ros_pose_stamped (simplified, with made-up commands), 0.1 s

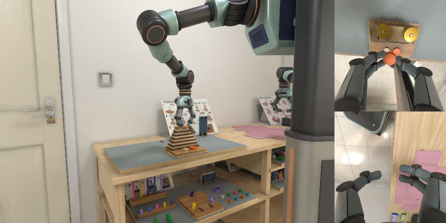R 423 -229 191, 0 0 -100, 87 50 0, 35, tips 0 -26 130, 12 26 131, -12 25 131. L 257 393 159, 0 0 -100, 44 -90 0, 19, tips 0 19 145, 12 -17 146, -12 -18 146. Base. Camera -700 543 326, 99 -6 -10, -7 -100 -2
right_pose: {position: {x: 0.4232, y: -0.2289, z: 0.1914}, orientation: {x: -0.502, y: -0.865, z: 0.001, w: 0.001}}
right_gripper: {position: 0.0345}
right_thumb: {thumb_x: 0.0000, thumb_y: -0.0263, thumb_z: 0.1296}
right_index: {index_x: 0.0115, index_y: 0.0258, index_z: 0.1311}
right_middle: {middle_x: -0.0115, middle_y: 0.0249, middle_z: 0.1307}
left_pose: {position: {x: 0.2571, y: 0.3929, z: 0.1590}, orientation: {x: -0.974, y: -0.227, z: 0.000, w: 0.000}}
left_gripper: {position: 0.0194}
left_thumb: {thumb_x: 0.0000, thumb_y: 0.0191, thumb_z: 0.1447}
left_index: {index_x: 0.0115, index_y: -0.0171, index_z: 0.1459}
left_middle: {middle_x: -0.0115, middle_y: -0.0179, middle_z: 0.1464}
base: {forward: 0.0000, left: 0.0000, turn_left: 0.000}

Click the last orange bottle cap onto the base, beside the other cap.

right_pose: {position: {x: 0.4223, y: -0.2286, z: 0.1917}, orientation: {x: -0.502, y: -0.865, z: 0.001, w: 0.000}}
right_gripper: {position: 0.0346}
right_thumb: {thumb_x: 0.0000, thumb_y: -0.0262, thumb_z: 0.1296}
right_index: {index_x: 0.0115, index_y: 0.0253, index_z: 0.1310}
right_middle: {middle_x: -0.0115, middle_y: 0.0249, middle_z: 0.1306}
left_pose: {position: {x: 0.2370, y: 0.3954, z: 0.1218}, orientation: {x: -0.943, y: -0.332, z: 0.000, w: 0.000}}
left_gripper: {position: 0.0049}
left_thumb: {thumb_x: 0.0000, thumb_y: -0.0075, thumb_z: 0.1318}
left_index: {index_x: 0.0115, index_y: 0.0028, index_z: 0.1379}
left_middle: {middle_x: -0.0115, middle_y: 0.0042, middle_z: 0.1373}
base: {forward: 0.0001, left: 0.0000, turn_left: 0.000}
